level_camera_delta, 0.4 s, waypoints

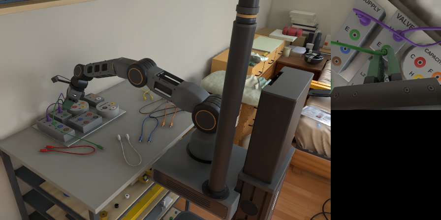R -445 674 1170, -50 86 -12, -24 -1 97, 10. Base. Camera 772, 2 50 86, 100 -4 0

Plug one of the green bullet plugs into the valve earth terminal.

R500515501500500500490 B500500500
